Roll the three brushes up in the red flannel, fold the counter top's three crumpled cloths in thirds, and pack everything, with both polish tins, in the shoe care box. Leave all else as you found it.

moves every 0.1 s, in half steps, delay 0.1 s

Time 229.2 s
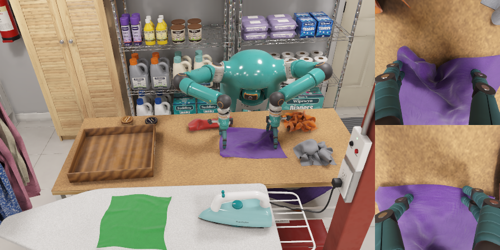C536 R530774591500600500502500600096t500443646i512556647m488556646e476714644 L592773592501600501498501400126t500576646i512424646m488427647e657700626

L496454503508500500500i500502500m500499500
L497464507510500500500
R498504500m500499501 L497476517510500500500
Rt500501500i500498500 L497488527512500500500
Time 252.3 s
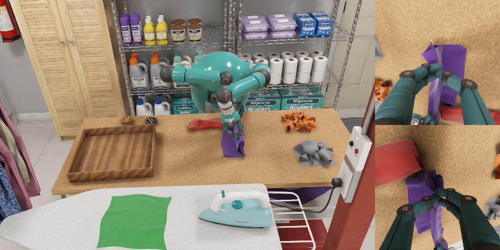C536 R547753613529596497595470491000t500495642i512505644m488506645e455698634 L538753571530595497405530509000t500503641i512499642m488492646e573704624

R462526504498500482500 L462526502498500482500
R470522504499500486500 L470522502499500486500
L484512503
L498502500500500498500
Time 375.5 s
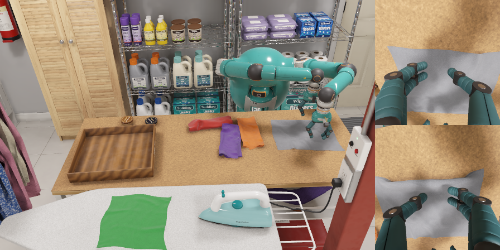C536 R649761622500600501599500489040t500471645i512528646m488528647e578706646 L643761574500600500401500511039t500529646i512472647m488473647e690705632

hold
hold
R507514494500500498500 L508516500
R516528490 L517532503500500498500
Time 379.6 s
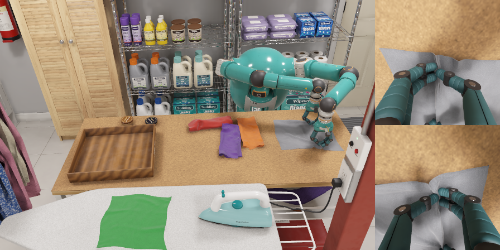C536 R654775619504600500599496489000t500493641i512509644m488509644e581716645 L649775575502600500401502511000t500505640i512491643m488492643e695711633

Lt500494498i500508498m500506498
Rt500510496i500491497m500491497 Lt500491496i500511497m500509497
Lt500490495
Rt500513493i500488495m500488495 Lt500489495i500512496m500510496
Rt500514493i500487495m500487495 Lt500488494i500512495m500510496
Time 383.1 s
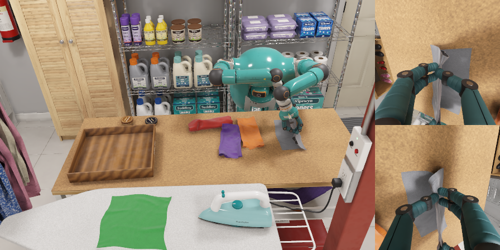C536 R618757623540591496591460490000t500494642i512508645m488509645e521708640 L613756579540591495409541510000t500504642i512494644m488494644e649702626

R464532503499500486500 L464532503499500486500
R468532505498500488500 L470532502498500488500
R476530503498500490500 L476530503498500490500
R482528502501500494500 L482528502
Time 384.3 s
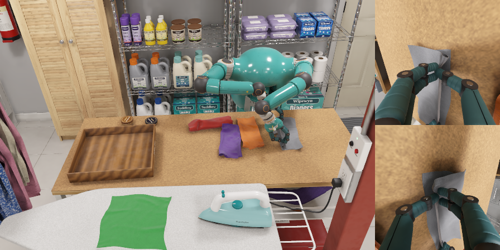C536 R608771624552585494584447490000t500494642i512508645m488509645e504719644 L603771580552585494416553510000t500504642i512494644m488494644e633712626

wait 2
R498500500 L496500501
R494502501 L494502499
R490504502 L492504500
R493504504 L492504500
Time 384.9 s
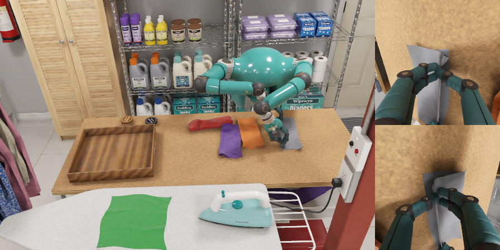C536 R607772625552585494584447490000t500494642i512508645m488509645e503719644 L602771580552585494416553510000t500504642i512494644m488494644e632713627

R496502503
R498500500
L500500500
hold
Lt500486493m500512495
R502498502t500510495i500491496m500490496 L502498500t500492496i500508497m500507497
Rt500498501i500501500m500500499 L504496499t500503501i500499500m500498500
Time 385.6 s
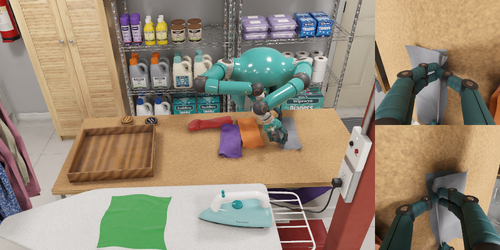C536 R607772625552585494584447490000t500494642i512508645m488509645e502720644 L601772580552585494416553510000t500504642i512494644m488494644e632713627

R504496499t500489503i500508501m500507501 L504496499t500513503i500491502m500490502
R504496499t500488504i500508502m500508502 L504496499m500491502
R504496499t500486503i500511502m500511502 L504496499t500516503i500487502m500487502
R504496499t500493501i500506501m500506501 L504496499t500507501i500494501m500494501
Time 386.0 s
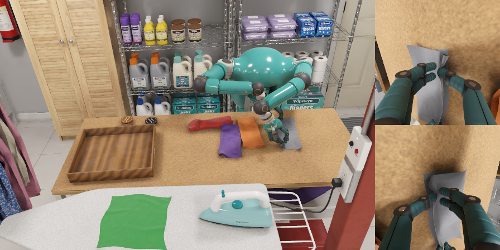C536 R607771625552585494584447490013t500485645i512514646m488514646e503719644 L602771580552585494416553509011t500514645i512487646m488486646e632712627

R504496499t500493500i500507500m500507500 L504496499t500507500i500492500m500492500
R504496499t500498500i500503500m500503500 L504496499t500503500i500496500m500496500
R504496499t500495500i500506500m500506500 L504496499t500506500i500494500m500494500
R504496499i500504500m500504500
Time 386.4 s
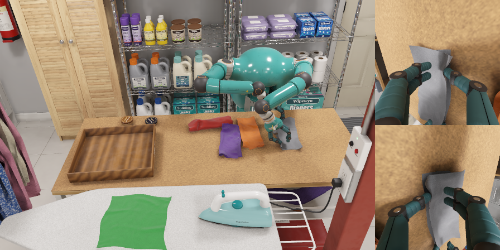C536 R608770625552585494584447490027t500477646i512521647m488522647e504719644 L603770580552585494416553509027t500523645i512478647m488478647e633712626

R504498499t500494500i500507500m500506500 L504498501t500506500i500494500m500494500
R504496499 L504494501
R500486500499500506500 L500486500502500508500
R498478500501500514500m500502500 L498478500503500516500
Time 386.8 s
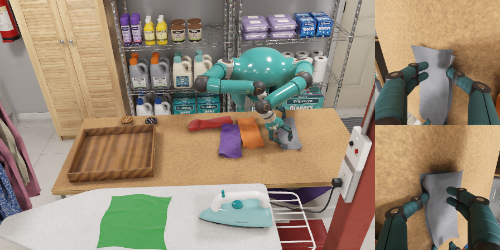C536 R609769625552585494585448490038t500472646i512527647m488527647e505717643 L604769580552585494415552510038t500528645i512473647m488473647e635711626

R498476502502500518500 L498478500502500518500
R498482502502500520500 L498482500502500518500
R498488502503500522500 L498488500503500522500
R500490502503500524500 L500492500503500524500e540484496
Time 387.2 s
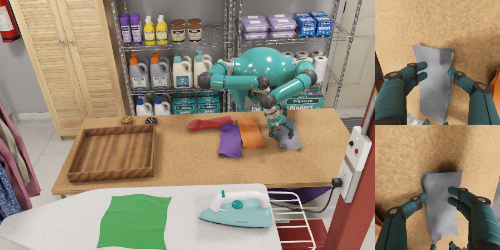C536 R608765625540592495591460490040t500471646i512528647m488528647e512711642 L603764580540592495409540511039t500529645i512472647m488472647e642707625

R502492502503500524500 L502494498503500524500
R500494502503500524500 L502494498503500524500
R500496502503500524500 L502498500503500524500
R502498502503500522500e546476496 L502498500503498522500
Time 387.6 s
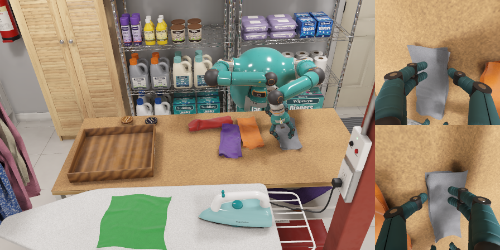C536 R608763626522597497597477489040t500471646i512528647m488528647e522706640 L603763580522597497403522511039t500529645i512472647m488472647e652705625

R502498502503500514500 L502500500503498514500
R500500500501500506500 L500500500501500506500
L498500500
hold
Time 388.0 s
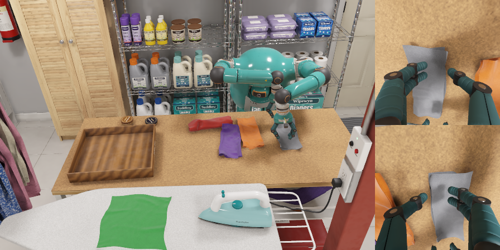C536 R608763626513599499598486489040t500471646i512528647m488528647e526704640 L603763580514599499402514511039t500529645i512472647m488472647e655706625

hold
hold
hold
R502510500 L502510502
R505520497 L505522503
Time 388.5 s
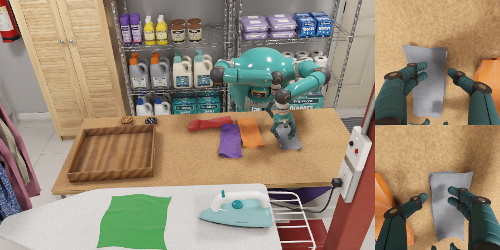C536 R608765626514599499598486489040t500471646i512528647m488528647e526704640 L603765580514599499402514511039t500529645i512472647m488472647e656706624

R505526495 L505526503
R505524495 L505522503
R504522497 L503520504
R502522498 L502520502
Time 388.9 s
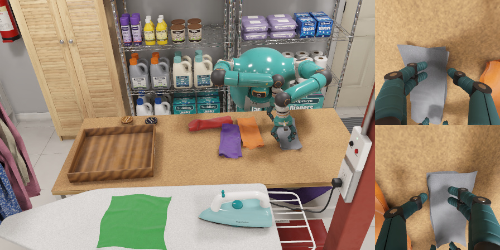C536 R609769625514599499598486489040t500471646i512528647m488528647e527707638 L604769581514599499402514511039t500529645i512472647m488472647e657708624

R500520500 L500522500
R500518500 L500520500
R500518500 L500518502
R500516500t500501500i500499500 L500516500
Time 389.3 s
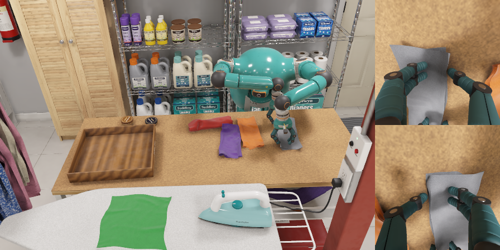C536 R609773625514599499598486489040t500471646i512528647m488528647e527710638 L604773581514599499402514511039t500529645i512472647m488472647e658710623

R502510500500500498500t500504499i500497499m500497499 L502510500500500498500t500497500i500503500m500503500
R504510499t500508498i500494499m500494499 L504510499t500493499i500506499m500506499
R506510499501500496500t500514496i500490497m500490497 L506510499501500496500t500487497i500511497m500511497
R508510498t500515496i500490498m500491498 L510510498501500494500t500485496i500512497m500512497
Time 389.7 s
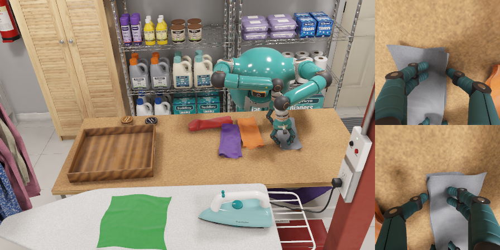C536 R609774625514599498598486489030t500476644i512523646m488523646e527710638 L603774581514599498402514511029t500524644i512477646m488477646e658710623

R508508498499500494500t500518494i500487496m500487496 L512508498t500482494i500514496m500514496
R506502499t500516495i500487497m500487497 L508504498499500496500t500489497i500509498m500509498
R504500499499500496500i500489497 L504500499499500496500t500494499i500506499m500506499
R504500499499500496500i500492499m500493499 L502500500499500496500t500500502i500501501m500501501
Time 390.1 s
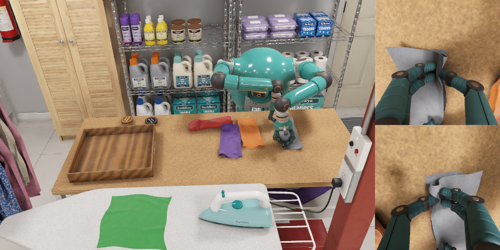C536 R611775624517598498598483489000t500493639i512510642m488511642e526711637 L605775581517598498402517511001t500508640i512490643m488489643e657711623

R504500499501500496500t500504500i500496500m500495500 L504500499499500496500i500501501m500501501
R506500499501500496500t500503500m500496500 L506500499t500499501i500502501m500502501
R506502501t500504500 L506500499499500496500t500496500i500504500m500504500
R504502501500500498500t500506498i500496499m500495499e502492502 Lt500494498i500505499m500505499
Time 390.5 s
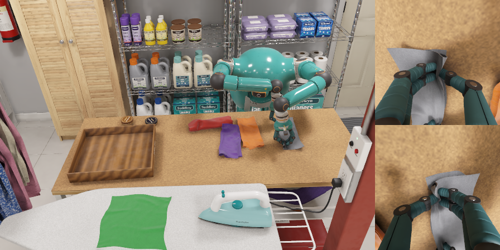C536 R612775624520598498597480489000t500493641i512509643m488509643e526712637 L606775580520598497403520511000t500508642i512492644m488492644e657710623

R504502499499500496500t500506498i500495499m500495499e500494502 L504502499501500496500t500492497i500506498m500507498
Rt500508497i500493498m500492498e498500500 L504502499t500491497i500507498m500507498
R502502500500500498500t500511495i500491497m500490497 L502502500500500498500t500491496i500507498m500507498
R502502500500500498500t500513494i500490496m500489496 L502502500500500498500t500488495i500509497m500509497
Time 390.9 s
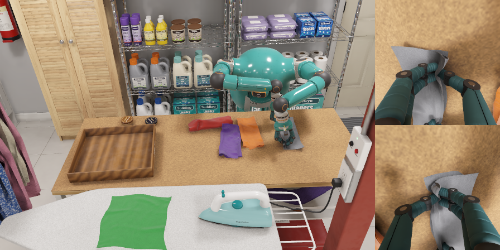C536 R612775624522597497597478489000t500494641i512508644m488508644e525711638 L607775580522598498403522511000t500506642i512493644m488494644e656710623

R500504500499500496500t500514493i500489495m500488495 L500502500499500496500t500486492i500512495m500511495
Ri500488495 L500502500t500485492m500511495
Rt500514493m500487495 L500502500500500498500i500512495m500512495
hold
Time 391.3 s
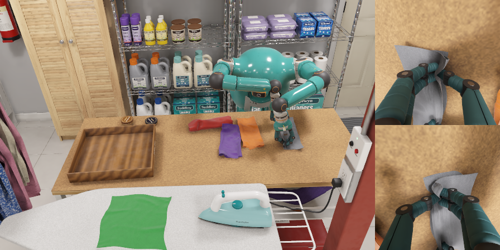C536 R612775624524597497597476490000t500495642i512508644m488508644e524712638 L607775580524597497403524511000t500506642i512494644m488494644e655710623

Lt500485492
Rm500487494
Rt500515492 Lt500484492
hold
Ri500487494 Li500513494
Lt500484491m500513494
R500502500 L502502500
R502496500 L504494499
R504488499 L504486499
R504482499 L504482499
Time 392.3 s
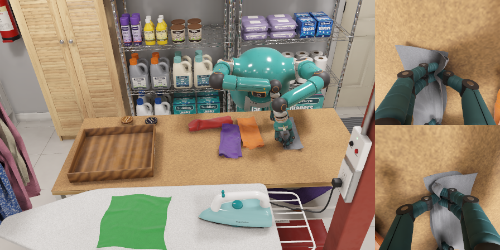C536 R612774624524597497597476489000t500495642i512508644m488508644e525711638 L607774580524597497404524511000t500506643i512494644m488494644e655710623

R504480499 L504480499
R504480499 L502480500
R504480501 L502482500
R504482501 L504482499
